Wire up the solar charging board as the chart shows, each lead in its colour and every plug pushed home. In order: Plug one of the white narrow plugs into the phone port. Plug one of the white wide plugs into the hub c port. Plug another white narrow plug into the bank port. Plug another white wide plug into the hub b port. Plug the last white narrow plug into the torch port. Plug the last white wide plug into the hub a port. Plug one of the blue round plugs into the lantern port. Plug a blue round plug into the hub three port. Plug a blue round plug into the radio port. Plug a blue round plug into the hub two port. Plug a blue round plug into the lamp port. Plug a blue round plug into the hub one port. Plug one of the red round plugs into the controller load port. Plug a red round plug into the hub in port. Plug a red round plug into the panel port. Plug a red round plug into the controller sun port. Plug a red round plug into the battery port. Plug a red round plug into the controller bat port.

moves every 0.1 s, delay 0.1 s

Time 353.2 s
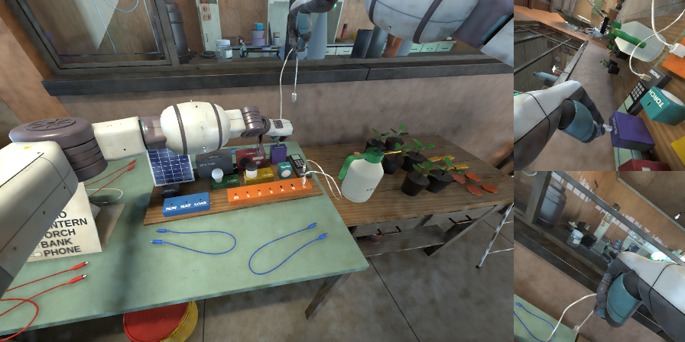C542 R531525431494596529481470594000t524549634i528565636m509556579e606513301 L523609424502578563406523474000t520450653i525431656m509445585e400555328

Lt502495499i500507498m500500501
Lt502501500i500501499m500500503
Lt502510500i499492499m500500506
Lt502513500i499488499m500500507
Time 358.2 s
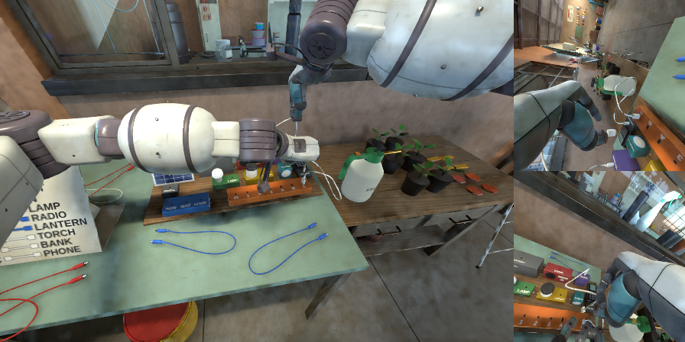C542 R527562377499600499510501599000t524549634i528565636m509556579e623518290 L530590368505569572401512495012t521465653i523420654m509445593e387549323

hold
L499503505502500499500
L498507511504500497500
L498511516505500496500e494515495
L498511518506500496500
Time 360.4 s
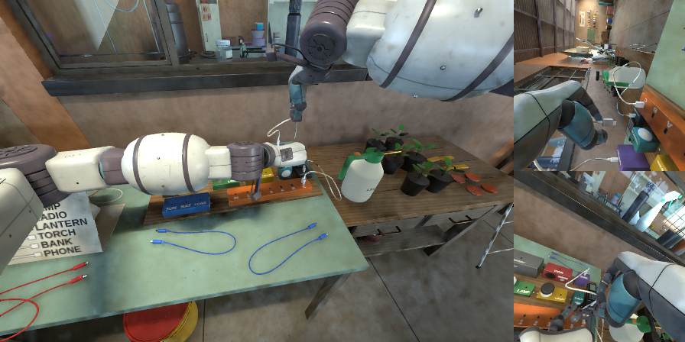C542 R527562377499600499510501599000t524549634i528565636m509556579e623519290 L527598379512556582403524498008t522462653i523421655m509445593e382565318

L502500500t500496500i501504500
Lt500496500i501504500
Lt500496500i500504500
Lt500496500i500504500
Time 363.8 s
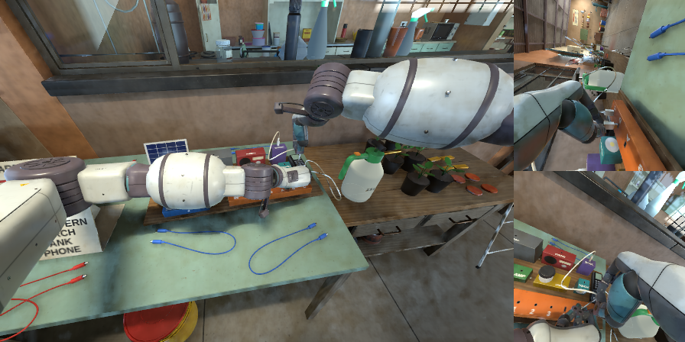C542 R532588375499600499510501599000t524549634i528565636m509556579e629532287 L533621375510564576402519497000t521452653i525431655m509445579e389573319

L501502503
L501503503
L501503502
L501503501
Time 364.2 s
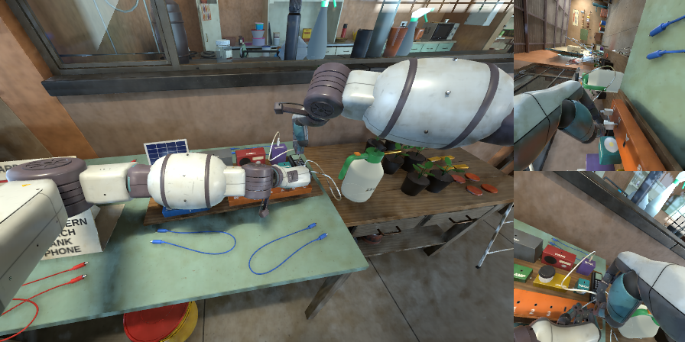C542 R532588375499600499510501599000t524549634i528565636m509556579e629532287 L533621376510564576402519497000t521452653i525431655m509445579e389574319

L500504499
L499505498500500498500
R500501500 L497506498500500497500
hold
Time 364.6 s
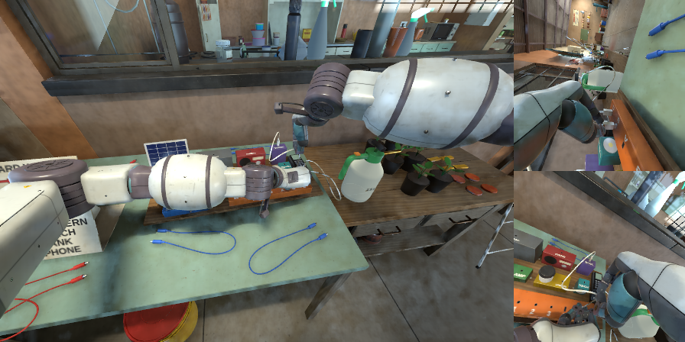C542 R532588375499600499510501599000t524549634i528565636m509556579e629532288 L533622376511564576402520497000t520451653i525430655m509445579e389575319

hold
hold
hold
L499506499503500499500t502489497i501512496m500499500
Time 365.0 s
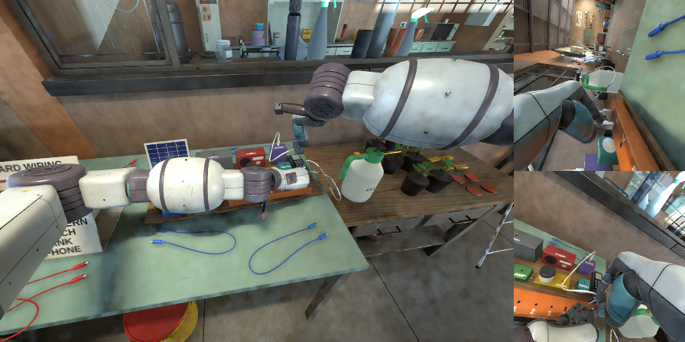C542 R532588375499600499510501599000t524549634i528565636m509556579e629532288 L533623376512564576402522497000t520451653i525430655m509445579e388577318

L498508497506500498500t503487496i502513495e497516492
L498510497504500498500
L498510500i502514495
L499510501500500499500
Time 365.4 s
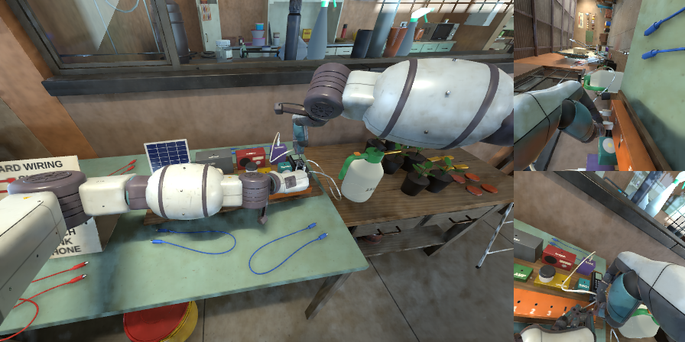C542 R532588375499600499510501599000t524549634i528565636m509556579e629532288 L533623375513559579403524498000t519450653i524429655m509444579e387580316

L499511502
L498511502499500499500
L498511502499499499500
L498509502499500498500
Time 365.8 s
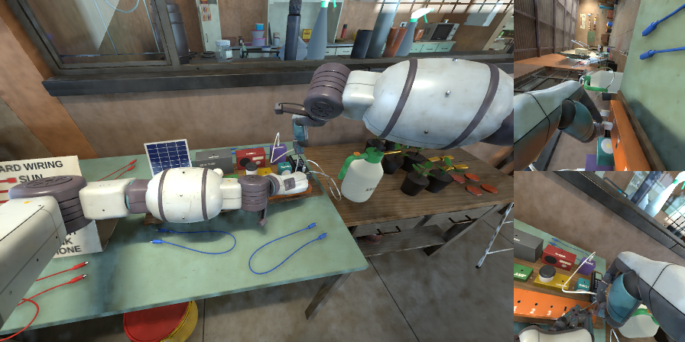C542 R532588375499600499510501599000t524549634i528565636m509556579e629532288 L533624375515559580403526499000t519449652i524429655m509444579e387583315

L498508501500500498500
L498507501500500501500
L500506501499500504500
L500506502499500504500
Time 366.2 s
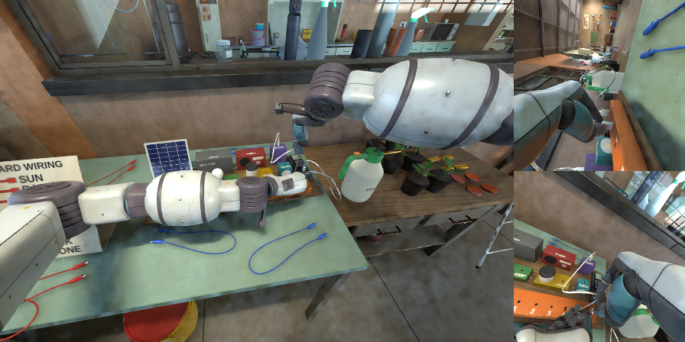C542 R532588375499600499510501599000t524549634i528565636m509556579e629532288 L532625375516558580404528499000t519448652i524428656m509444579e386584314

L500506501
hold
hold
L499503501
L499501501
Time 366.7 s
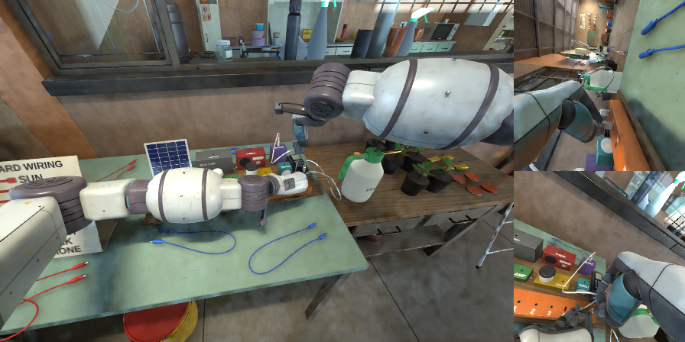C542 R532588375499600499510501599000t524549634i528565636m509556579e629532288 L533625375514558580403525499000t519449652i524428656m509444579e387583314

hold
hold
hold
L500500500500500500500
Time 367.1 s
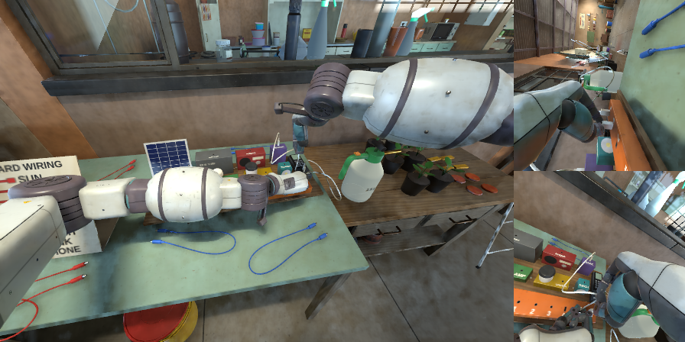C542 R532588375499600499510501599000t524549634i528565636m509556579e629532287 L532624375514559580403525499000t519449652i524428655m509444579e387582314

hold
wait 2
Lt503490496i502514495
Lt502498498i501506497m500500502
Lt502509500i500496499m500501506
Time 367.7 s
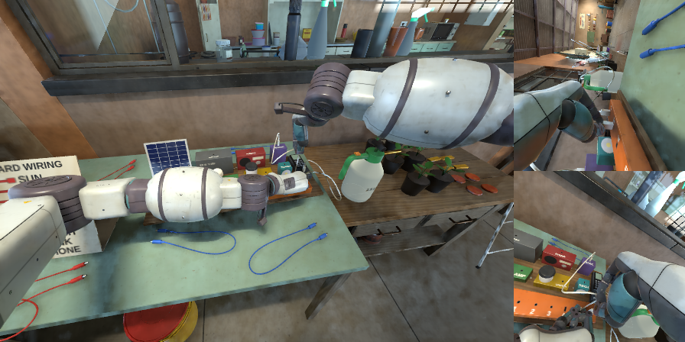C542 R532588375499600499510501599000t524549634i528565636m509556579e629532287 L533624375514559580403525499000t520450653i524429655m509444579e387582314

Lt502514501i499490500m500504510
Lt502514501i499490500m500501510
hold
Lt500503500i500498500m500499504
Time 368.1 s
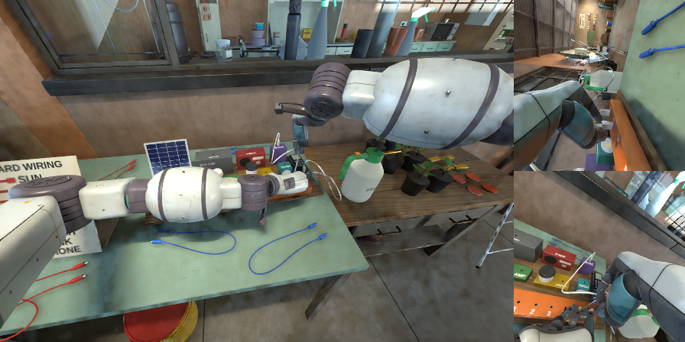C542 R532588375499600499510501599000t524549634i528565636m509556579e629532287 L532624375514559580403525499010t522464653i523420655m509446590e387582314

hold
Lt500499500
hold
R503501501500501500500 L500499496
R511503503500506500500 L499496487
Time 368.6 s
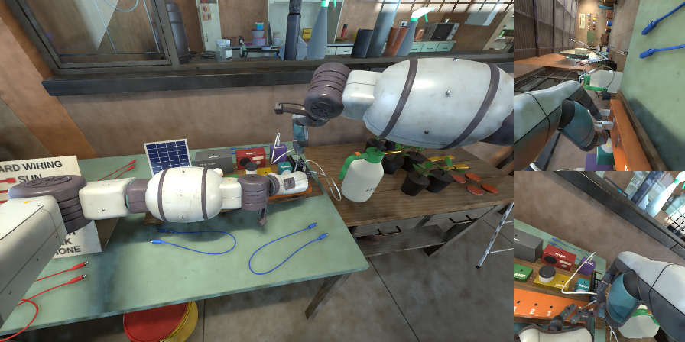C542 R532588375499600499510501599000t524549634i528565636m509556579e629532287 L532624375514559580403525499011t522464653i524419655m509446592e387582314

R520506506500511500500 L498493477
R527509508500515500500 L497490470
R530511509500517500500e503503497 L497489468e494498497
R532512511500518499500e501503499 L497490470
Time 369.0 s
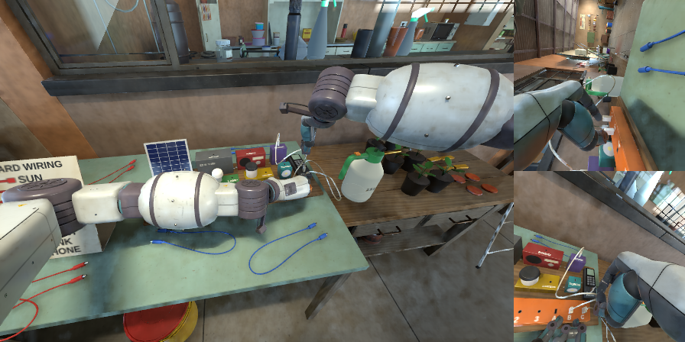C542 R541591378499600499526501597000t524549634i528565636m509556579e630533286 L531621365514559580403525499011t522464653i524419655m509446592e385583313

R531513513501518499500e500503500 L498491474
R527516512500517499500 L499493479
R523517512500516499500 L499495484
R517517512500514499500
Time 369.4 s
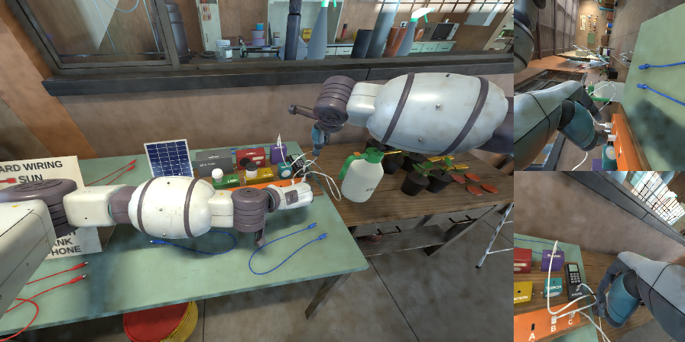C542 R553596382499600499549501587000t524549634i528565636m509556579e631535286 L531618355514559580403525499011t522464653i524419655m509446592e383583312

R513516511501512500500
R510514509501510500500
R507510507500507499500
R504505503500504499500
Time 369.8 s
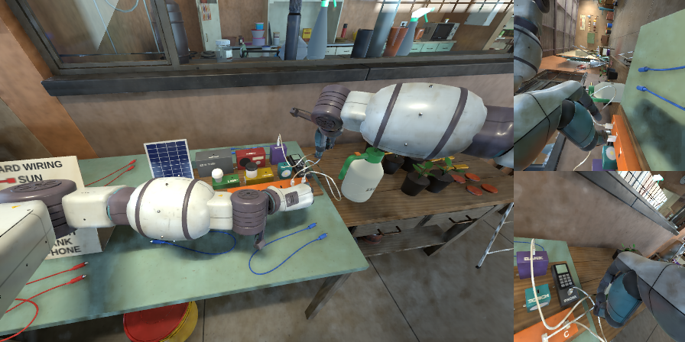C542 R558603386499600500563501578000t524549634i528565636m509556579e629539288 L530617354514559580403525499011t522464653i524419655m509446592e382583311

R501501501 L500500499
hold
hold
hold
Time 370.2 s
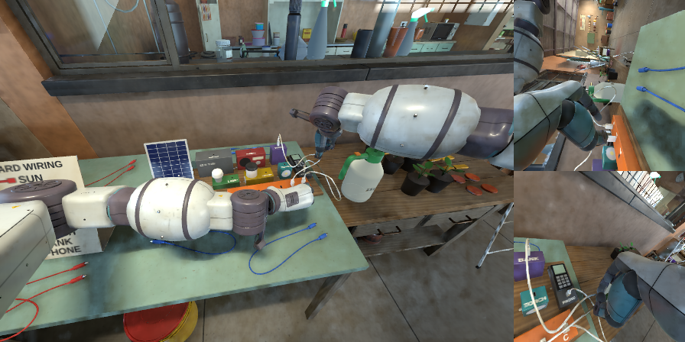C542 R559603387499600500564500576000t524549634i528565636m509556579e628540289 L530617354514559580403525499011t522464653i524419655m509446592e382583312

L489494497
L477487493499500501500
R499500501500504500500 L466480490499501501500
R499500503500509500500e491498508 L461477488498502502500
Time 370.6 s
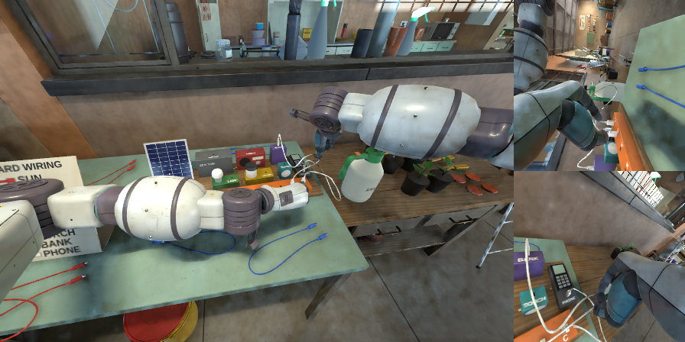C542 R559603387499600500565500576000t524549634i528565636m509556579e628539288 L524614352514559579403524499011t522464653i524419655m509446592e378581310

R499502506500514500500 L457474488497503503500
R499502507500516499500 L457471490497503504500e458456478
R499503507500517499500 L460466494497503504500e462452478
R499502508500518499500 L464461499497503503500e467450478
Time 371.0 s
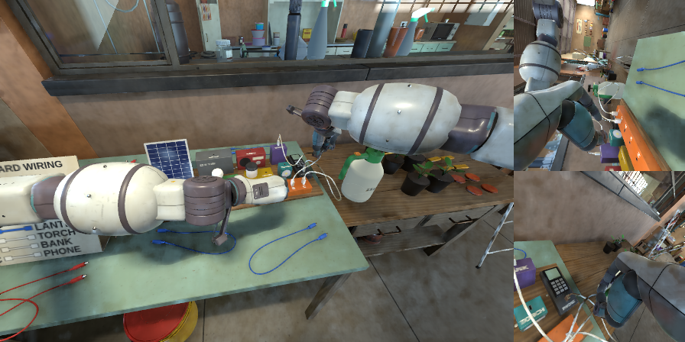C542 R558604389499600500578500562000t524549634i528565636m509556579e624540293 L508603348515562577402521502011t522464653i524419655m509446592e362567302

R500502508500518500500 L469457504497503503500
R499502508500518500500 L473455507497503503500
R500502507500517499500 L477455509496503504500
R500503506500516499500e480501513 L479459509497503503500
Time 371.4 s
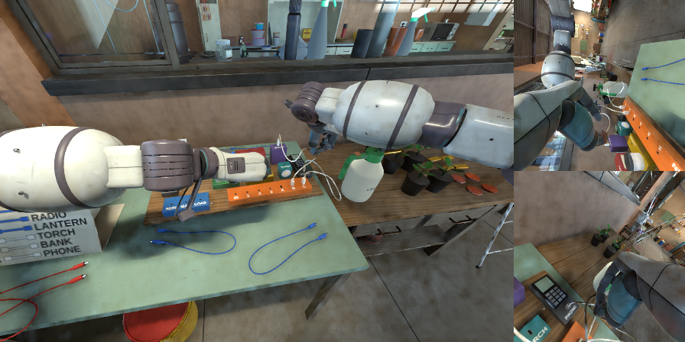C542 R558604392499600501592501540000t524549634i528565636m509556579e616541298 L495586349515565574402517506011t522464653i524419655m509446592e350548293

R499503506500513499500e484499510 L482464508497503503500
R499501505500511500500e486494509 L484469507
R499502504500510500500e487492508 L488474506498501502500
R501499504500508499500e488490507 L490479505
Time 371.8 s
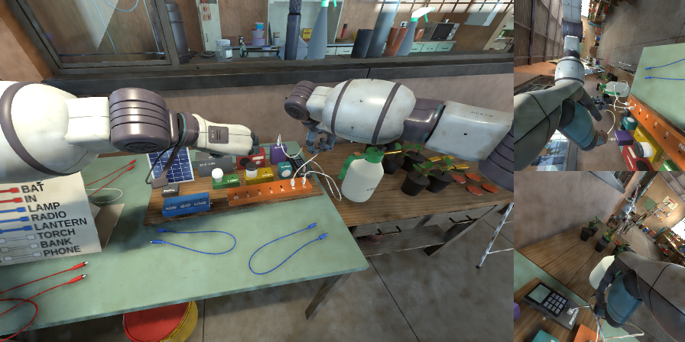C542 R558606394499600500597501523000t524549634i528565636m509556579e609541303 L488572352516568572401513509011t522464653i524419655m509446592e345536287

R500500502500504499500e493494504 L494488503499501501500
hold
hold
hold
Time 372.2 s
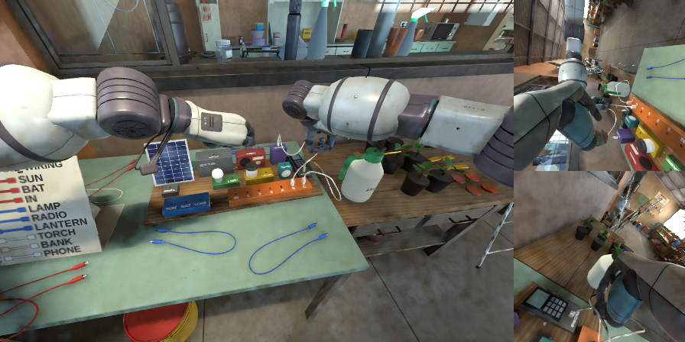C542 R558606395500600501598500517000t524549634i528565636m509556579e607539305 L486568353516569571401512510011t522464653i524419655m509446592e343532285

Rt501505497i501496497
Rt500497501i499504501m500499503 L500500500
Rt499483505i497519505m500500507
Rt499474506i496524506m500497510
Rt498478504i496526504m500499510
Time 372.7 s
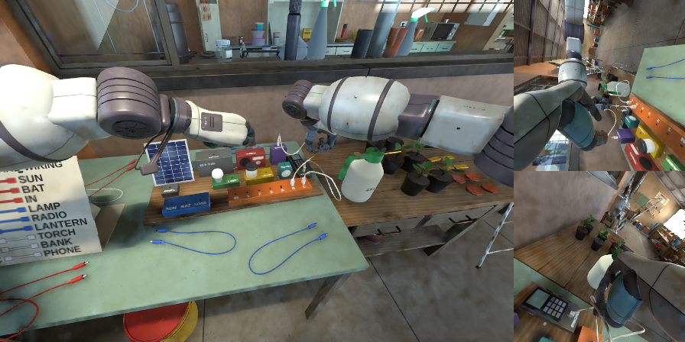C542 R558606395500600501598500518000t524545636i527570637m509555583e607539305 L486568353515569571401512510011t522464653i524419655m509446592e343532285

Rt498486501
Rt499493500
hold
hold
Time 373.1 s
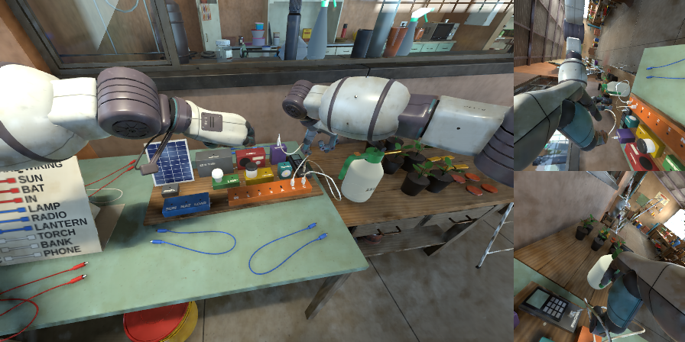C542 R558606395500600501598500518033t521521640i523596642m509554592e607539304 L486568353515569571401512510011t522464653i524419655m509446592e343532285

hold
Rt501500500
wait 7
R500499500
R500490500e500488500
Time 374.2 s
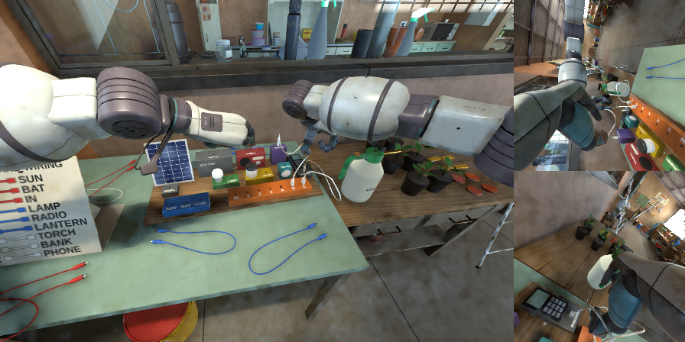C542 R558606395500600501598500518035t523520640i523596641m509554592e607539304 L486568353515569571401512510011t522464653i524419655m509446592e343532285

R500479500e499474500
R500467501e497460499
R500462500e497462498
R500462500500495501500e504470494
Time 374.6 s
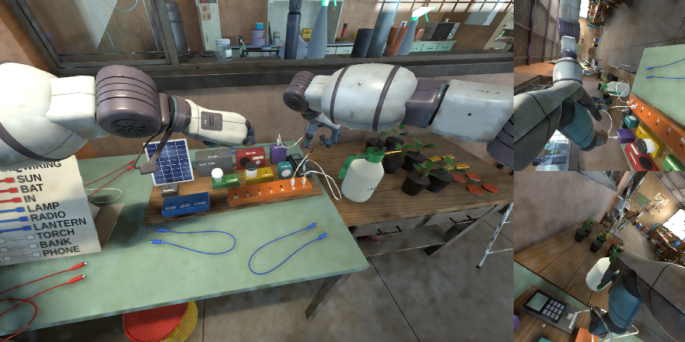C542 R558596395500600501598499518035t523520640i523596641m509554592e606526304 L486567353515569571401512510011t522464653i524419655m509446592e343532285

R500467500499489501500e508478492
R501468500499485500500
R501468500500483500500
R500471500500482500500
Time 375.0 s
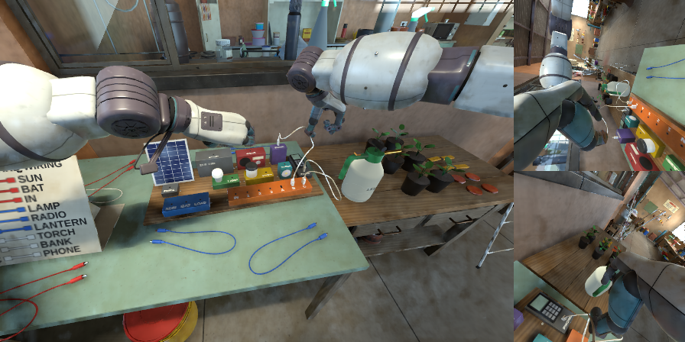C542 R558584395500600500595500530035t523520640i523596641m509554592e609519301 L486567353516569571401512510011t522464653i524419655m509446592e343532285

R501470500500482500500
R501470500500483500500e513483487
R500471500500483501500
R500472500500485501500
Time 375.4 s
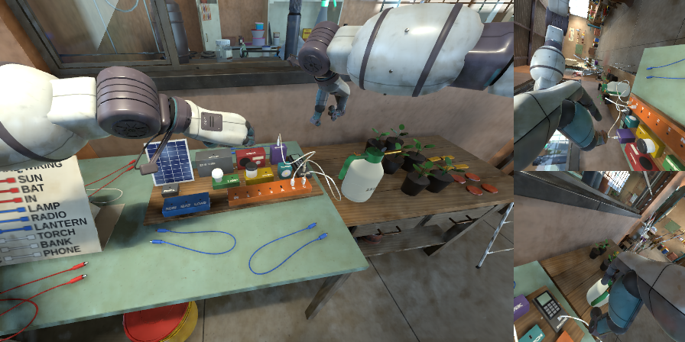C542 R558572395500600500585500553035t523520640i523596641m509554592e614513296 L486567353516569571401512510011t522464653i524419655m509446592e343532285

R500475500500486501500
R501478501501487500500
R501481501501489500500
R500484500500491500500e507493492
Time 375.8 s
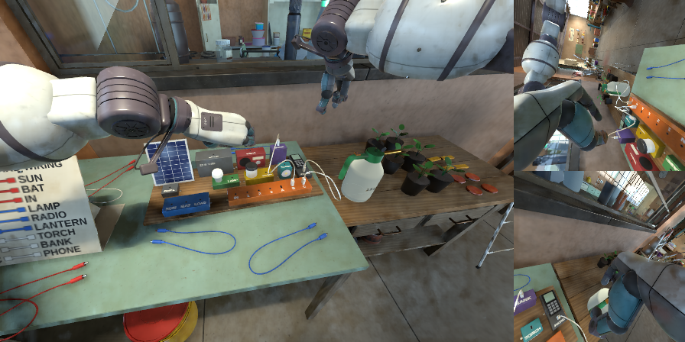C542 R558561395500600500572500569035t523520640i523596641m509554592e619509292 L486567353516569571401512510011t522464653i524419655m509446592e343532285

R500487500500493501500e505494494
R500492500500496501500e503495496
Re502499498
hold
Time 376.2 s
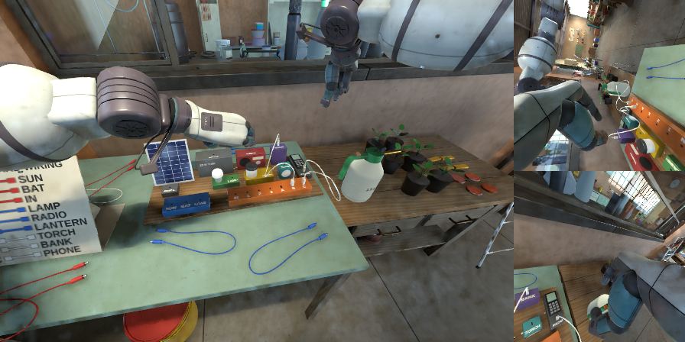C542 R558556395499600500565500576035t523520640i523596641m509554592e621507289 L486567353515569571401512510011t522464653i524419655m509446592e343532285

R500501500500500500500
hold
hold
hold
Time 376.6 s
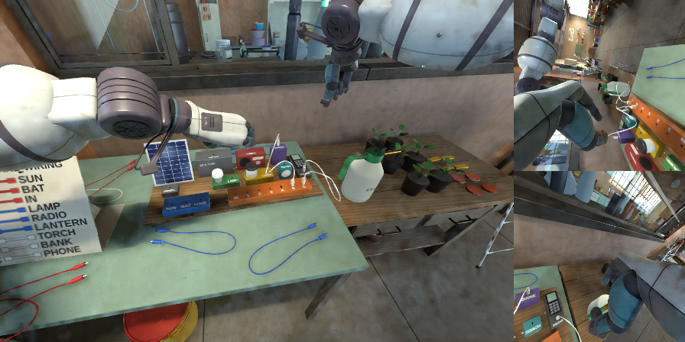C542 R558556395499600501564500576035t523520640i523596641m509554592e621507289 L486568353515569571401512510011t522464653i524419655m509446592e343532285

hold
hold
hold
hold
R496503499500495500500t501502497i501499497
